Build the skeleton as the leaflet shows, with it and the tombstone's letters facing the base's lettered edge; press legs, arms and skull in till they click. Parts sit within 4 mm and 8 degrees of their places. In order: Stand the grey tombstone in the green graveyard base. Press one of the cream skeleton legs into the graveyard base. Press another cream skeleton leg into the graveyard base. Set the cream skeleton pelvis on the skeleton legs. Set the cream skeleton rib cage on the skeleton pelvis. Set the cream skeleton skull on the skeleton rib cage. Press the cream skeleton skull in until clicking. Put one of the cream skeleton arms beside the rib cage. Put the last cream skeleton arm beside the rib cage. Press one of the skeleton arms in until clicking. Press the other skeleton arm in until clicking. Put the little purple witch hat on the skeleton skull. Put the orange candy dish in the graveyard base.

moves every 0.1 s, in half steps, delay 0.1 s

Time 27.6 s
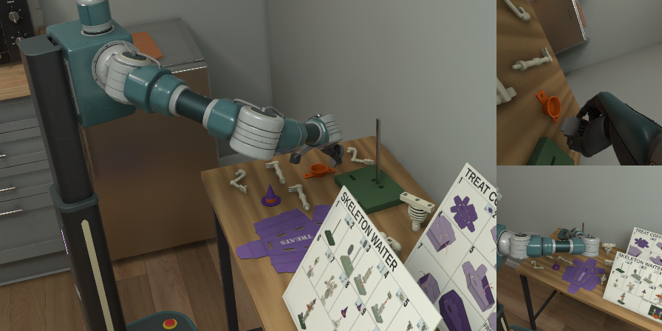C532 R534757673549581533461486591023t516519625i515569626m506545562r490543555l478542551e482683573

R521488465501502464500
R519488465501502464500
R516498471500502470500
R511510480499502478500
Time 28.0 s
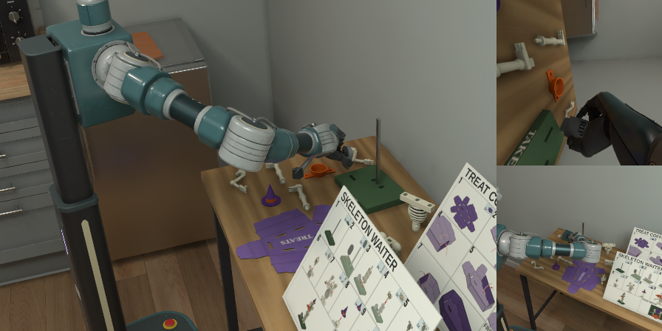C532 R540754665569565533460496592023t516519625i515569626m506545562r490543555l478542551e476685567

R507518489498502488500
R499520496
R498514500500500498500
R496510501
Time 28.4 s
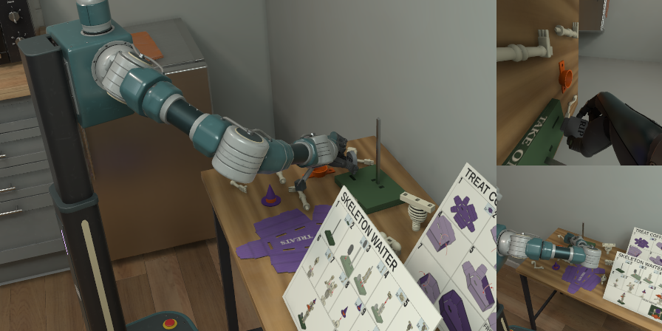C532 R541758663573560531461500592023t516519625i515569626m506545562r490543555l478542551e474690566

hold
R496500503
hold
hold
hold
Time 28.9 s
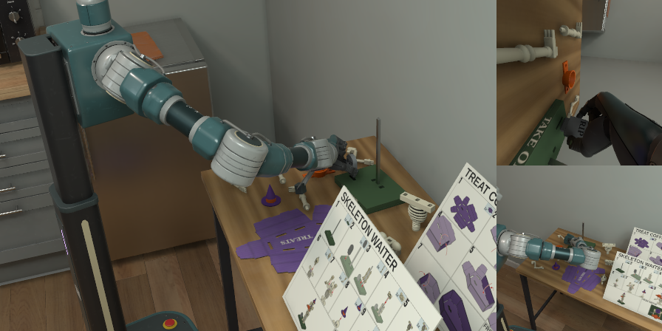C532 R541759663574560532461500592023t516519625i515569626m506545562r490543555l478542551e474691567

hold
hold
R498496502
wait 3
R498504500502500500500
R500510500
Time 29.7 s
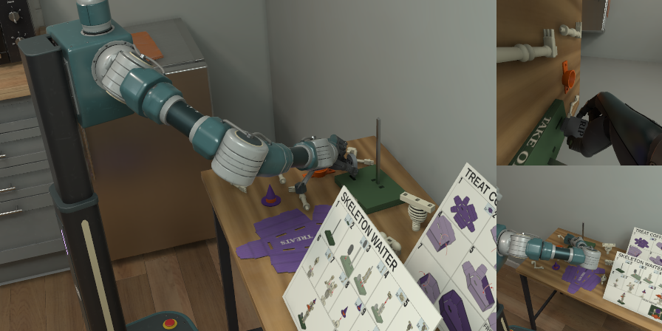C532 R541759663574560532461500592023t516519625i515569626m506545562r490543555l478542551e474691567

R498512500502498500500
R498508502
R498510502
R498510502
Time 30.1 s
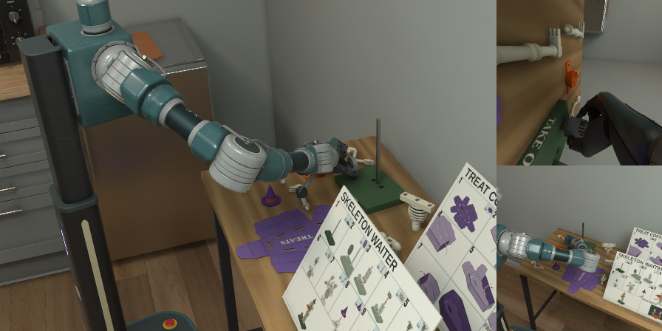C532 R542762663573559533460498592023t516520625i515569626m506545562r490543555l478542551e473695567

R498508500
R496508501
hold
hold
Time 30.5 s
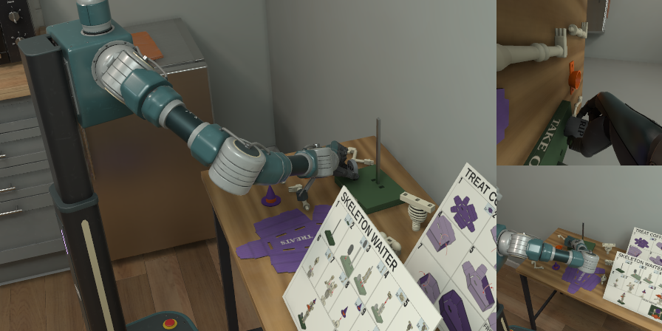C532 R542764663573559533460498592023t516520625i515569626m506545562r490543555l478542551e472697568

Rt502514497i501486496
hold
hold
R498498500t501507499i501493499
